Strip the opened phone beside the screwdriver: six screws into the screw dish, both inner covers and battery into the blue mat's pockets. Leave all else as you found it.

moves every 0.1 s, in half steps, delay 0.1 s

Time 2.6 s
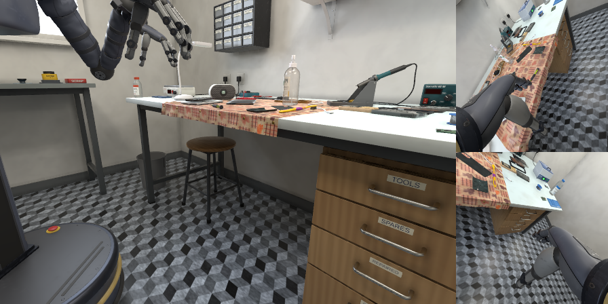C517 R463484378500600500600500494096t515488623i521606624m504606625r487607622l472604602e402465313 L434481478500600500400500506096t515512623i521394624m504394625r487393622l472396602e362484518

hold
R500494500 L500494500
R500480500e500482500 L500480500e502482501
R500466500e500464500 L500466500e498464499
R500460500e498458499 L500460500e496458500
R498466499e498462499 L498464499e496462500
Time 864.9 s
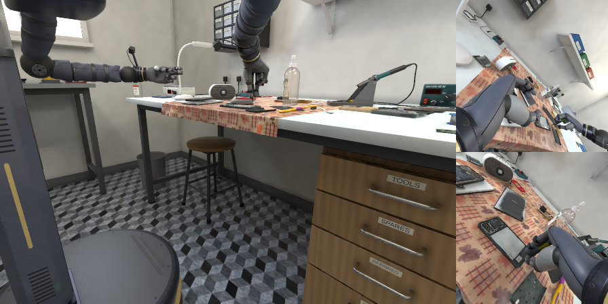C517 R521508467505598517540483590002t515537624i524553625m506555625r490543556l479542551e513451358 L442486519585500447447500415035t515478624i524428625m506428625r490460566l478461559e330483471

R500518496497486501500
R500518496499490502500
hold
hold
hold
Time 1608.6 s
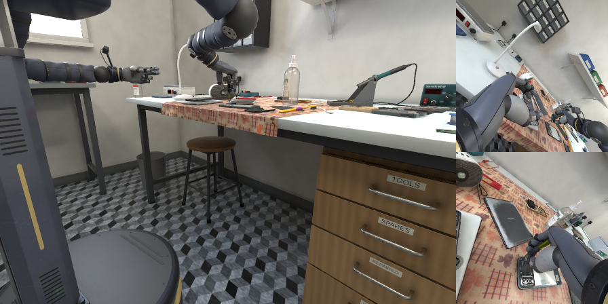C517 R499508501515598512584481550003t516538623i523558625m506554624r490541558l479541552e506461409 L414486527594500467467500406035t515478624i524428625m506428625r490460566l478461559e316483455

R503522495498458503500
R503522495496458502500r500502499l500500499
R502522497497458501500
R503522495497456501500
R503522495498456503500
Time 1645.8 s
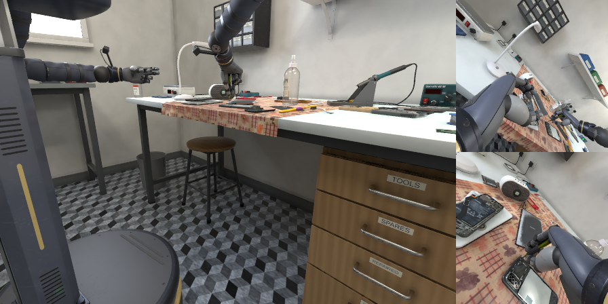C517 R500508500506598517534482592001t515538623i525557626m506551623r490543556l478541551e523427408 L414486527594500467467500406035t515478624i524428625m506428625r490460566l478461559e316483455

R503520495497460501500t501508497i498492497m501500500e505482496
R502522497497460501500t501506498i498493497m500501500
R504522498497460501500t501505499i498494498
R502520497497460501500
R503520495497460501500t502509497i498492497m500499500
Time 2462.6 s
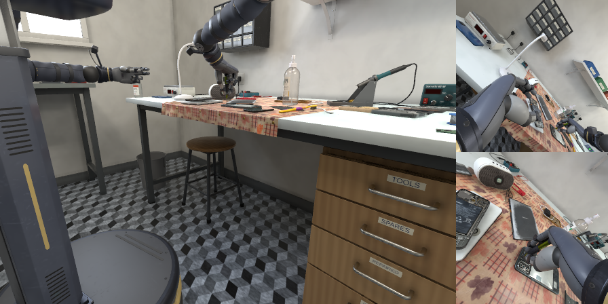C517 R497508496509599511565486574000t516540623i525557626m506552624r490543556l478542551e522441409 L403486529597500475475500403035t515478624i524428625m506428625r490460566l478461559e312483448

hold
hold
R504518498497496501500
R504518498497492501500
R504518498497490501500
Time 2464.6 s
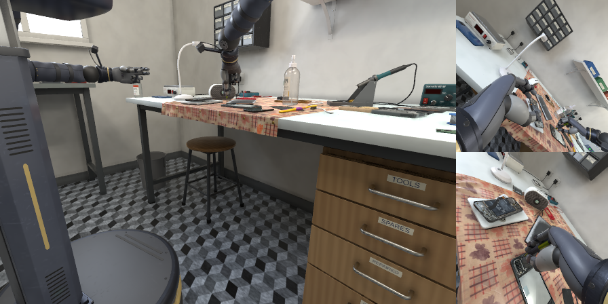C517 R498508496500599514504486599000t515539623i525557626m506552624r490543556l478542551e528429400 L403486529597500475475500403035t515478624i524428625m506428625r490460566l478461559e312483448

R504518498499488502500
R502518497498490499500t502515494i497490496m500496497
R502518497
hold
hold
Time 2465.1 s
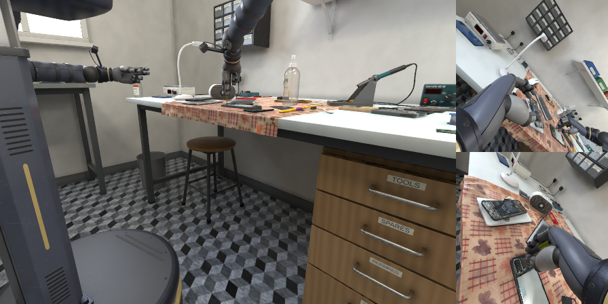C517 R498508496499599514495486599000t516539623i525557626m506551623r490543556l478542551e528426401 L403486529597500475475500403035t515478624i524428625m506428625r490460566l478461559e312483448

hold
hold
Rt500515494i497489496m500497499
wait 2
R503514499t500508497i498494498m500499499
R502510501497504501500t501500500i500499500m500500499
R500510500497520501500t500498500i500501500m500502500
R498510499499538502500t500497500i500503500m500503500e492538497
R498510499499560502500t500497499i499504499m500504500e486548507
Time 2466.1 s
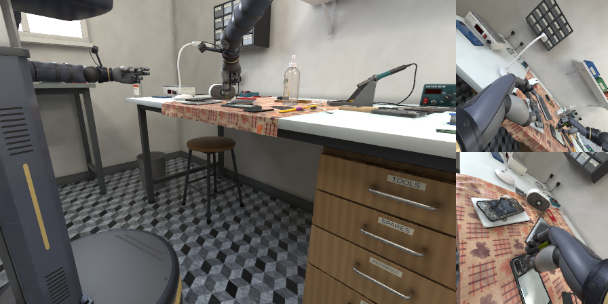C517 R498508496500599513506487599004t516537624i525559626m505553623r490543556l478542551e528428400 L403486529597500475475500403035t515478624i524428625m506428625r490460566l478461559e312483448

R496510500500578500500t500493500i500507499m500510501r500499502l500499501e478556526
R494510501500584500500t499493501i499507500m501512502r500497503l500500503e471556545
R496510502498586499500t499494501i499504500m501512502r500498506l500499504e464552560
R496510502498586499500m501505501r500499504e456550569
R496510502498586499500i500499500m500500501l501497504e451546573
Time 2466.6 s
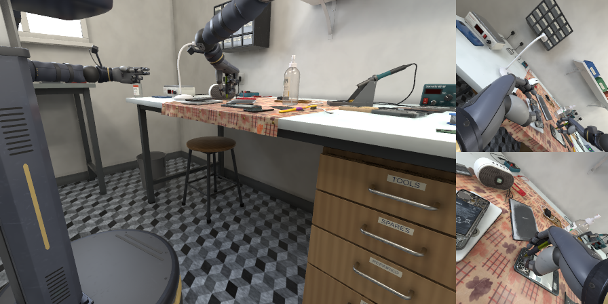C517 R497508497509599511571486569022t515529624i524567626m506567625r490540560l478541555e522440408 L403486529597500475475500403035t515478624i524428625m506428625r490460566l478461559e312483448

R497510501497586501500t500499500m500498500r500500502l501498503e443544573
R496510502497582501500r500500502l501499503e441540566
R496510502498568499500r500500502e447530556
R499510502498552499500r500500502
R500510500497528501500r500500502l500500501
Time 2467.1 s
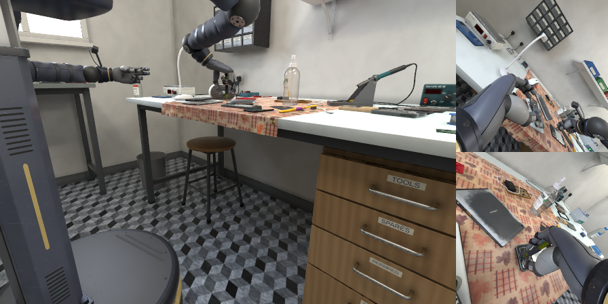C517 R496508497514599503599486506022t515528624i524566626m506566625r490540564l479539559e508450426 L403486529597500475475500403035t515478624i524428625m506428625r490460566l478461559e312483448

R499510497499510502500r500500502
R501510498
hold
R500510500
hold
hold
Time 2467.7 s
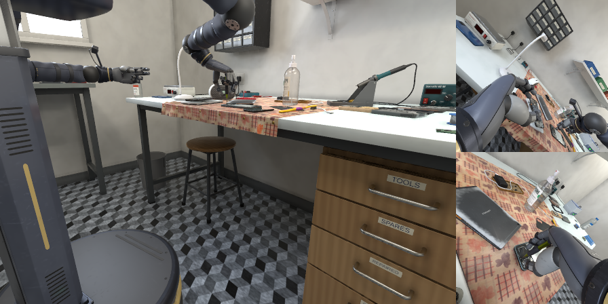C517 R496508497513599501599487497022t515528624i524566626m506566625r490540566l478539559e505452429 L403486529597500475475500403035t515478624i524428625m506428625r490460566l478461559e312483448

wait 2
Rt500504500i500494500m500496500
hold
Ri500494499m500495500
Rt500503500i500494499m500495500
Rt500503500i500495500m500495500
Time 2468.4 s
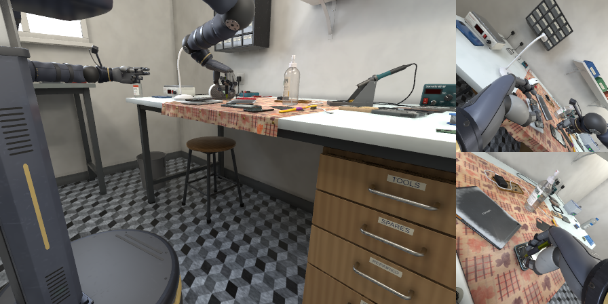C517 R496508497514599501599487497013t515532624i524560625m506561625r490540566l478539559e505452429 L403486529597500475475500403035t515478624i524428625m506428625r490460566l478461559e312483448

Rt500503500i499500500m500495500
Rt500503500m500495500
Rt500503500m500500499
Rt500504501m500501500
Rt500502500
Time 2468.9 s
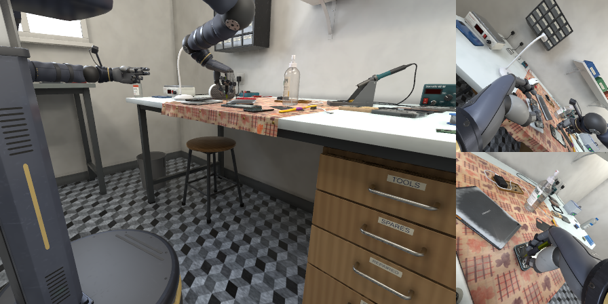C517 R497508497514599501599486497007t515536624i523560625m506557625r490540566l478539559e505452429 L403486529597500475475500403035t515478624i524428625m506428625r490460566l478461559e312483448

Rt500505498i500497499m500495499
Rt501511495i499493498m499491497r500500497l501501498
Rt502517493i499490497m499489495
Rm499491496r500500497l501501497
R501512498r500500497
R501516498t501517494i498490497m500498499l500500498
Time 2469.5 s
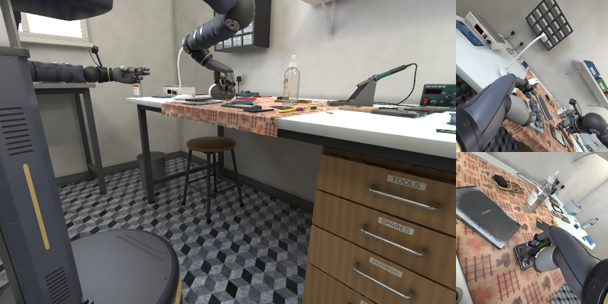C517 R496508497513599501599487498001t516538624i524558625m505551623r490540563l479540557e505452429 L403486529597500475475500403035t515478624i524428625m506428625r490460566l478461559e312483448

R501518498497498501500r500500497l500500498
R501518498497492501500i497490496m501499500r500500497l500500498
R504518498499488502500
R504518498499484502500i497489496r500501497l500501498
R502518497499480502500
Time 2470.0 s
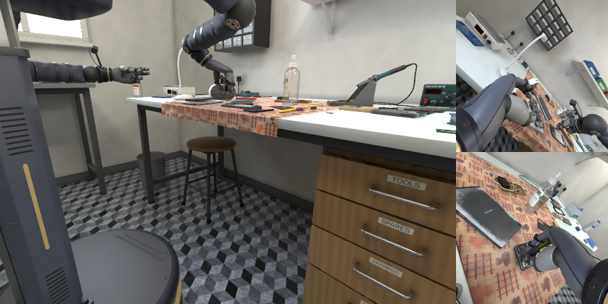C517 R496508497514599502599486502000t516539624i524559625m506550623r490540559l479540554e506452428 L403486529597500475475500403035t515478624i524428625m506428625r490460566l478461559e312483448

R502518497499476502500
R504518498497474501500m499500500r500501499l500501498
R502518497497470501500e521488478
R503518495499466502500
R503518495499464502500i498488495m501500500r499501499
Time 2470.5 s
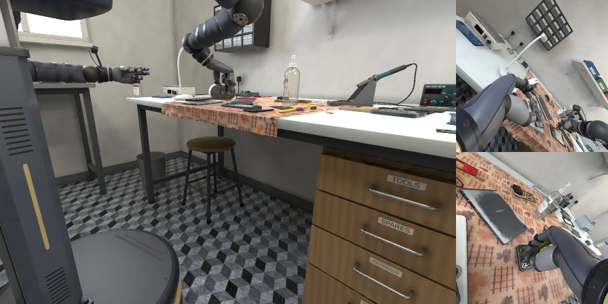C517 R496508497513599505596486525000t516539624i523559626m505550623r490542557l478542551e511449423 L403486529597500475475500403035t515478624i524428625m506428625r490460566l478461559e312483448

R503518495497464501500
R503518495497462501500
R502518497499462502500
R502518497499464502500e522482469
R502518497497464501500m500501501r500501500
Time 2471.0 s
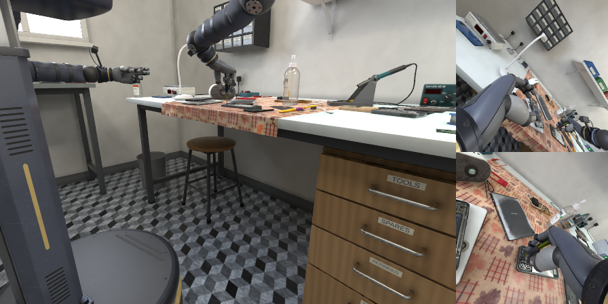C517 R497508496511599509582486556000t516539624i524559625m506550623r490542556l478542551e518445415 L403486529597500475475500403035t515478624i524428625m506428625r490460566l478461559e312483448

R502518497497462501500
R502518497499462502500
R503518495499462502500
R503518495497462501500
R504518498497464501500
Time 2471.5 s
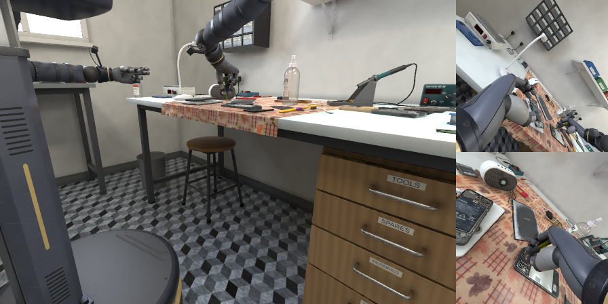C517 R497508496508599512558485580000t516539624i524559625m506550624r490543556l478542551e523440406 L403486529597500475475500403035t515478624i524428625m506428625r490460566l478461559e312483448

R504518498498464503500e511480479
R502518497498462503500
R502518497497464501500
R502518497497466501500
R504518498499468502500
